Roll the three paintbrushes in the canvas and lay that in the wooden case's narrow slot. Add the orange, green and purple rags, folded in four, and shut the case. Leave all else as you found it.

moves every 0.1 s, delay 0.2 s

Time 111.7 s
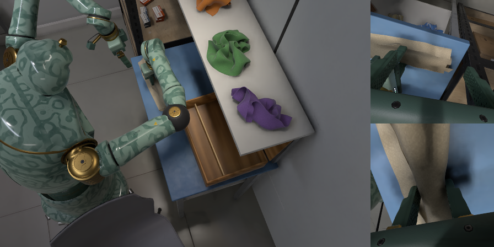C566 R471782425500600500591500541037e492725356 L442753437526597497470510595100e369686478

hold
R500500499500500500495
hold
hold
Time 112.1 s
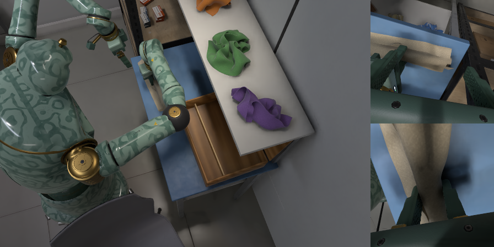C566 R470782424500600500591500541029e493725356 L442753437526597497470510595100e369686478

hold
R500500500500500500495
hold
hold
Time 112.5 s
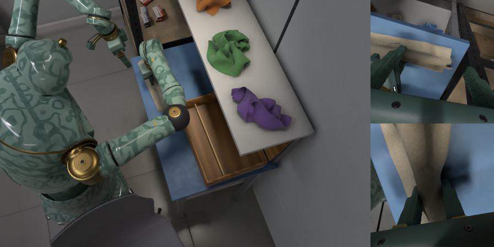C566 R470782424500600500591500541028e493725355 L442753437526597497470510595100e369686478

hold
hold
R500495500
R500489500
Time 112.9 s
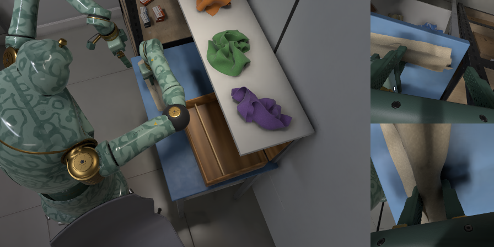C566 R470782424500600500591500541028e493725356 L442753437526597497470510595100e369686478

R501485500
R502484500500500500495
R503484501
R503484501500501500495
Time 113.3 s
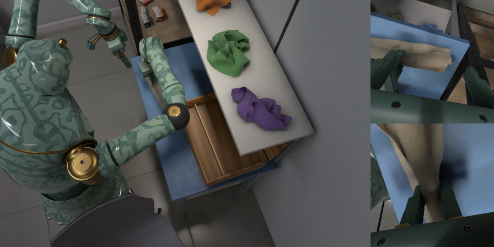C566 R470778424500600500591500541022e492723355 L442753437526597497470510595100e369686478

R504481501
R506477500500502500496
R505481500500502500500
R503490500500501500497
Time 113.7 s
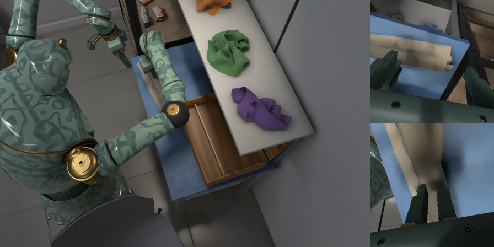C566 R472770425500600500592500540010e492718355 L442753437526597497470510595100e369686478

hold
R500500499500500500497
R499500499
hold
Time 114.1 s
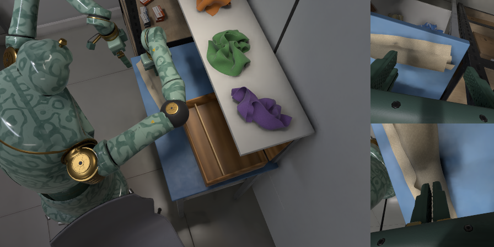C566 R473767425500600500592500538000e492715355 L442753437526597497470510595100e369686478

hold
hold
hold
hold
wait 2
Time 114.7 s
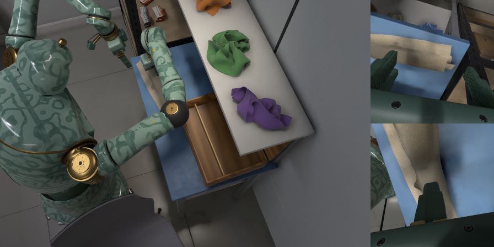C566 R473767424500600500592500539000e492715355 L442753437526597497470510595100e369686478

hold
R500505501500499500530
R500512503500498500540
R499515503500497500540
R499516503500497499521
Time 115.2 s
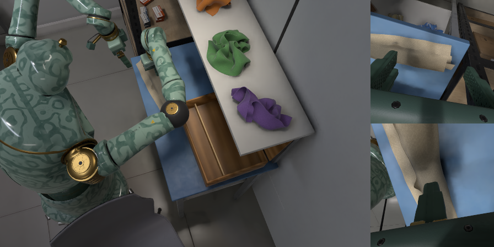C566 R473768425500600500592500539009e492716355 L442753437526597497470510595100e369686478

R499521502
R499525501
R499521499
R500514499
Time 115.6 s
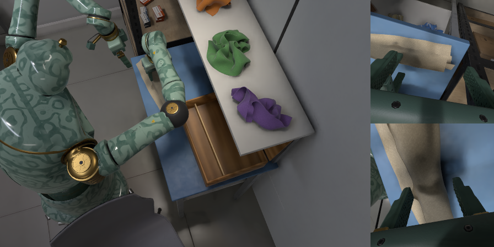C566 R473775426500600500591500542060e491720357 L442753437526597497470510595100e369686478

R500510499
R499509500500500500490
R498506499500500502500
R496503498500500503490
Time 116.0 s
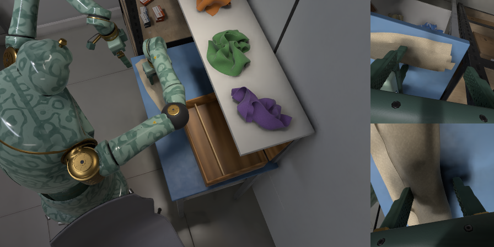C566 R473782426500600500591500542060e492724357 L442753437526597497470510595100e369686478

R496501497499500503500
R494501497498500503490
R493502497498500504500
R494502497499500504490
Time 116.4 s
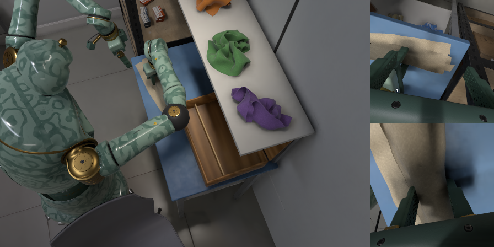C566 R473783426498600500591502542041e492725356 L442753437526597497470510595100e369686478

R494502497499500504490
R494502497499500503495
R494503497
R495503497499499502500
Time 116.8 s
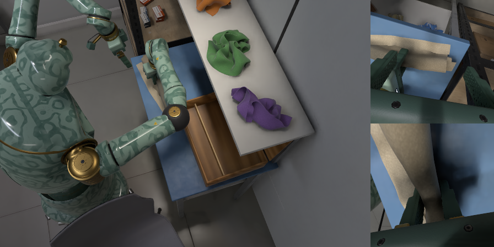C566 R472783425494600499591506542024e492726356 L442753437526597497470510595100e369686478

hold
R495503498
hold
hold
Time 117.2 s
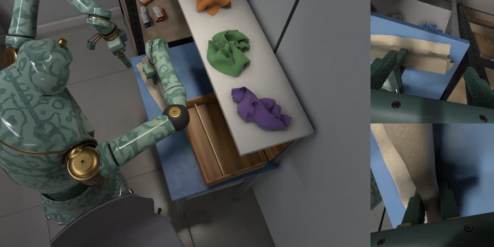C566 R471783425493600498590507543020e492726356 L442753437526597497470510595100e369686478

hold
R495503498499500502490
R495502498499500502490
R496502498499500502492
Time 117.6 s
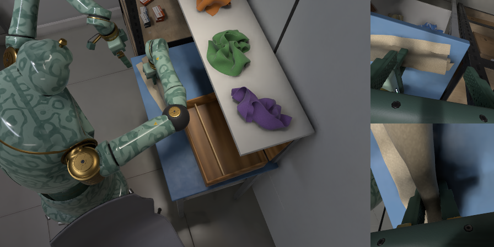C566 R471783425494600498590507543020e492726356 L442753437526597497470510595100e369686478

R497502499499500501492
R497503499500500501492
R497503499500500501500
hold
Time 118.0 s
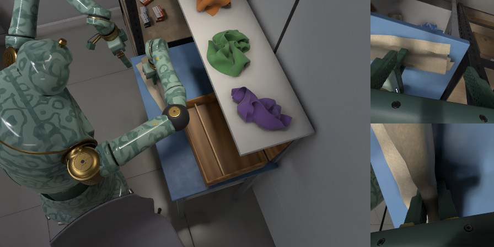C566 R471783425493600497590508542015e492726356 L442753437526597497470510595100e369686478

hold
R498500499
R498498499500500500500
R499496500500500499500
R500494500501500498500
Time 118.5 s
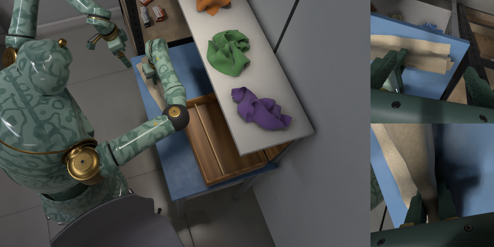C566 R471783425493600498590508542015e492726356 L442753437526597497470510595100e369686478

R501493500
R501493500501500498500
R501489500500501498500
R501486500500501497500
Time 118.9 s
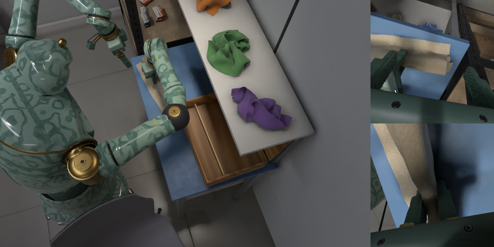C566 R471782425494600498590506542015e492725356 L442753437526597497470510595100e369686478

R501484500501501497500
R502484500501501497500
R503480500501502498500
R504476501500503499500
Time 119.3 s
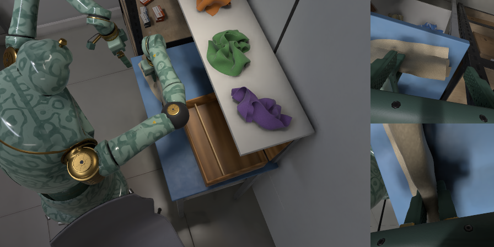C566 R471777425498600499591502541015e492721356 L442753437526597497470510595100e369686478

R506474501500503499500
R505476501500502500500
R503485500
R501494499500501500500
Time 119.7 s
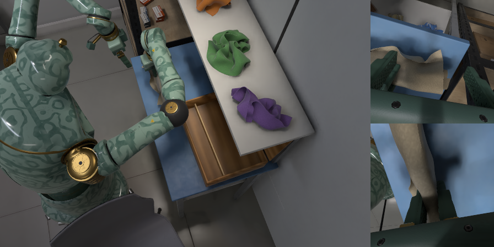C566 R473768425500600500592500538015e491715356 L442753437526597497470510595100e369686478

hold
hold
hold
hold
